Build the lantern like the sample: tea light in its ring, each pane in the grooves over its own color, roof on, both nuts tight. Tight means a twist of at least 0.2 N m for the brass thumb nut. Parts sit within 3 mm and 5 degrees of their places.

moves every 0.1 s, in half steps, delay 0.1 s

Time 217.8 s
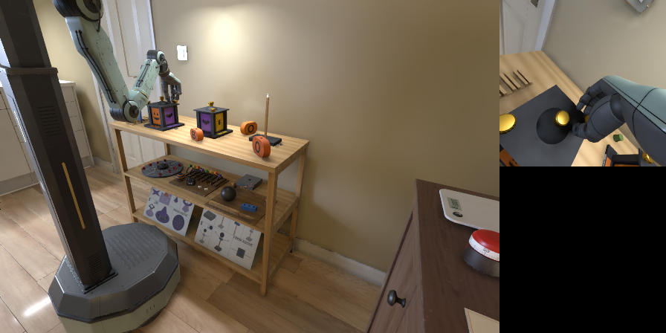C524 R387563618500600500530500595030t519531649i531580650m508581650r487548580e361560525

R570504505498494501500m500491498
R530502538498494501500i498494499
R476500554500494500500m500499500
R438500525499492498500
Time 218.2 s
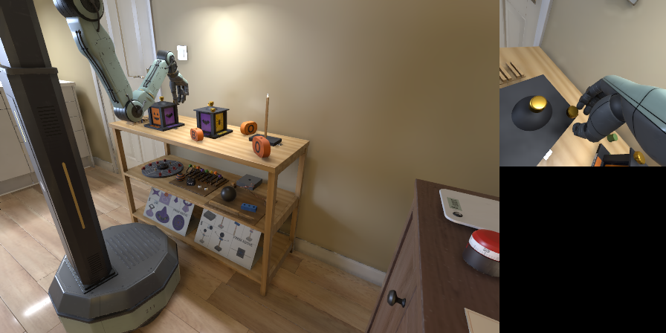C524 R397563618499600500524500597029t519532649i531581650m508580650r487548580e366559527

R432498482500492500500i500501500
R474498455502494499500t509509499
R529500448500494500500t503503500
R564502478500492500500t500501500m500498499
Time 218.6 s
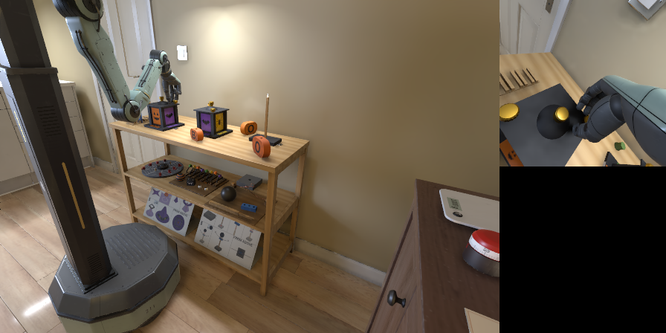C524 R387562617501600500519500598031t519532649i531580650m508582651r487548580e362560525

R569504515498494501500i500499500m499490497
R526502540498494501500
R469500551500494500500m500499500
R436500517500494500500
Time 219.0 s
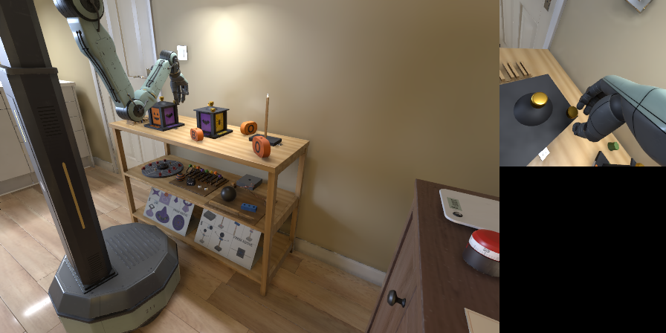C524 R397563619500600500513500599029t519532649i531581650m508580649r487548580e367559528

R433498477500492500500m500501500
R480498454502492499500t510509499
R536500451500494500500t503503500
R566500486501494502500t501500500m500499500
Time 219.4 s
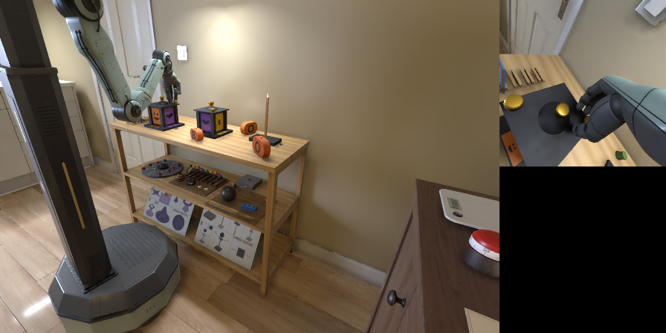C524 R387563616501600500508500600030t519532649i531580650m508581650r487548580e364560525

R567502523498494501500t499499500m499490498
R524500544500496500500m500493499
R466500545500494500500m500499500
R433500509499492498500
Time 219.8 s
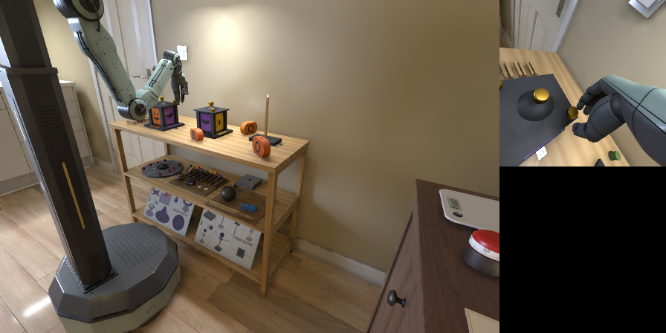C524 R397563619499600500503500600029t520532649i531580650m508580650r487548580e369558529

R435498469502492499500
R482498450503494501500t510509500
R541500455500494500500t502503500
R569500494498494501500
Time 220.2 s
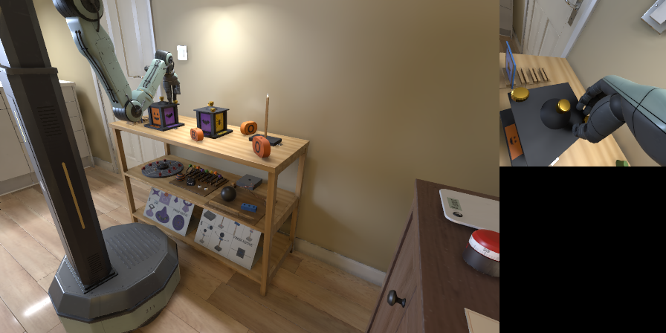C524 R387563616501600500497500600031t520531649i531580650m508581650r487548580e365560525

R569504531498496501500m498489497
R523500547500496500500m499491498
R463500540500494500500m500498500
R434498502499494498500m500501500
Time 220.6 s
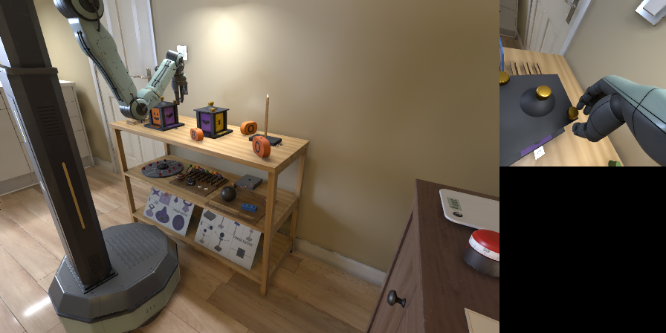C524 R396563620499600500491500600029t520532649i531580650m508579650r487548580e371557531

R438498462500494500500
R487500450502494499500t511508500
R544500460500492500500t503503499
R567502500499492503500t500501500
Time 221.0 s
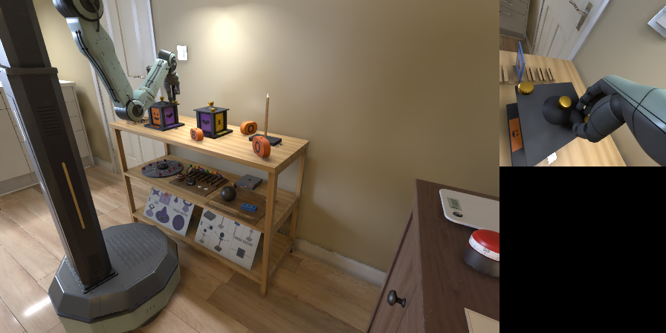C524 R387562615501600500486500599030t520532649i531580650m508582650r487548580e367559527

R564502537498494501500t499499500m499490498
R514498547499496498500m499493498
R456498535500494500500m500499500
R434500495502494499500
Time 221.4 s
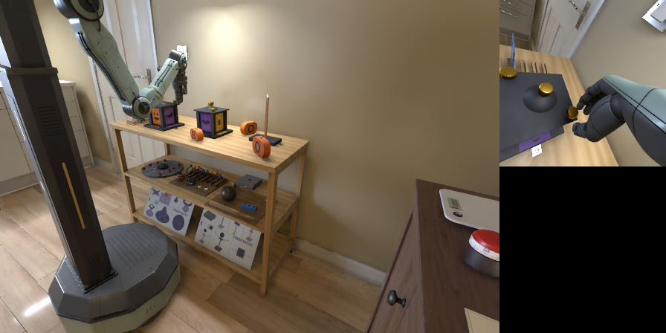C524 R396563620500600499480501598029t520532649i531580650m508580650r487548580e372556533

R444498456502494499500t505504500
R496498449500494500500t510508500
R544500465500492500500t503503500
R542504501t500501499
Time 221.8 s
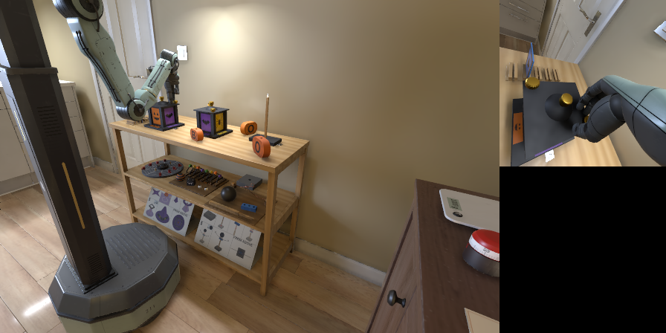C524 R387562615501600500475500597031t520531649i531580650m509582650r487548580e368559528

R515504526498494501500t499500500m498490497
R502502522498464501500m499490497
R498498508500434500500m500497499
R501498502500450500500m500501500
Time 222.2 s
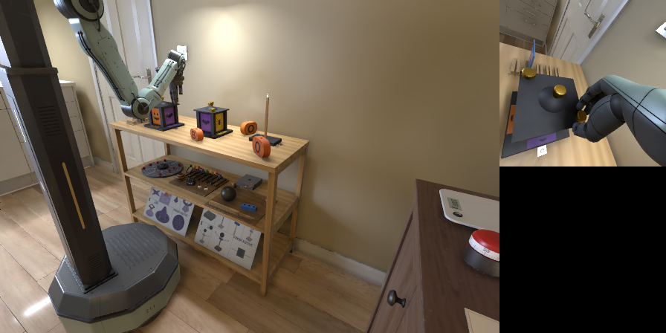C524 R392563618500600500461500592029t520532649i531580650m508579649r487548580e373556532

R503500501500482500500m500502501
hold
hold
hold
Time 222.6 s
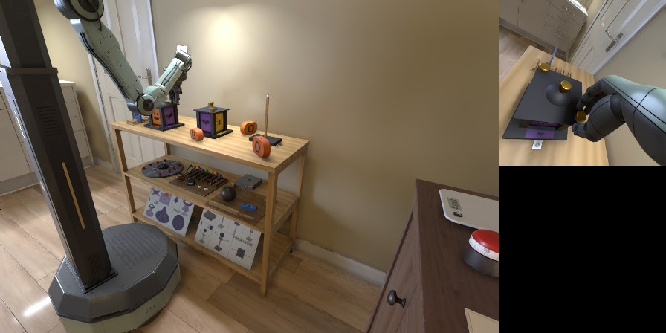C524 R392563618500600500442500581029t520532649i531580650m508580650r487548580e376554536

hold
Rt500505500i500497500m500496500
Rt500506500i500495500m500495500
Rt500506500m500495500
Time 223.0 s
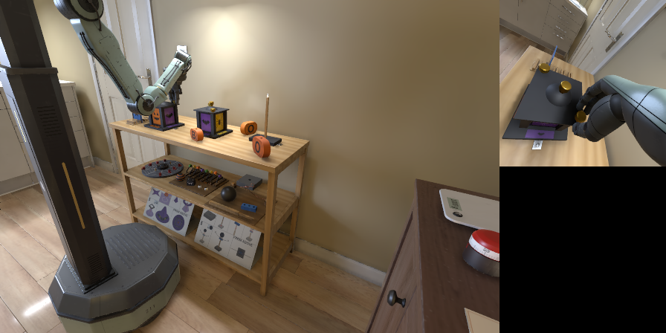C524 R392563618500600500442500581028t520533649i531579650m508580650r487548580e376554536

Rt500505500i500495500m500495500
Rt500500499i500495500m500494500
Ri500498500m500500499
Rt501515496i499495498m500494497r500500498
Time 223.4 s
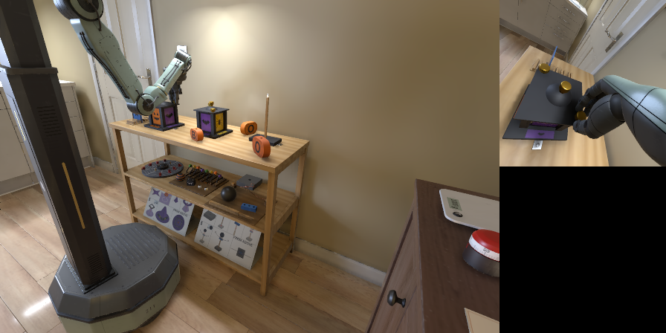C524 R392563618500600500442500581019t520537649i531574650m508575651r487548580e376554536

Rt502528491i498490496m499489494r500500496
Rt504537486i497485494m499484493
Rt502528490i498488496m499487495r500500496
R500498500500516500500t502523492i498489496m500488495r500500497
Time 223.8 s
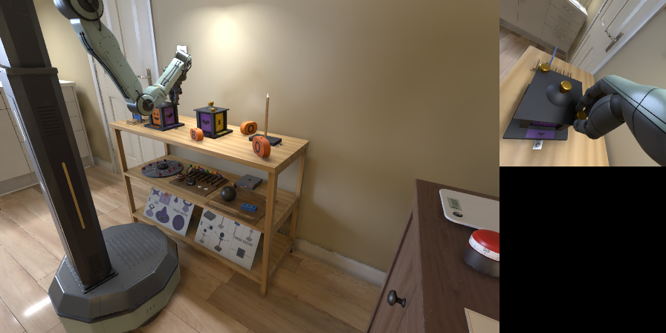C524 R392563618500600500442500581015t520539648i531573650m508574650r487548576e376554536

R500498500500546500500r500500497
R500498500500566500500r500501497
R500498500502572499500t504526491r500501497
R501498502502572499500t507527490i497489496m499486494r500501497
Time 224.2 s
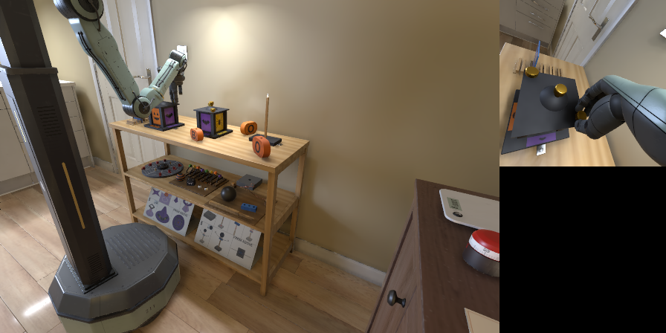C524 R392563617500600499468501595014t516540648i531572649m508574650r487549573e372557531

R504498502500572500500t510530488i497488496m499484493r500501497
R504498502500572500500t512532487i497488495m499482492r500501497
R505498501499572498500t514532487r500501498
R505498501499574498500i497489496m498482492r500502499
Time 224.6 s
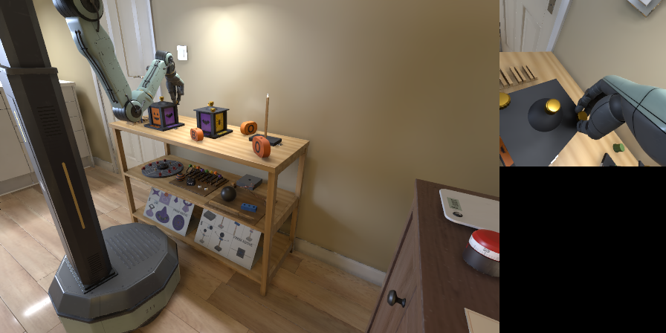C524 R391563618499600500521500598013t512541647i531570649m509575650r487550569e364560526

R507498500499576498500t519532487m497481491
R510498497499576498500t522532487i497492497m497480491
R510498497497576499500t526533487
R502496499498574501500t524532487i496486494m500488494
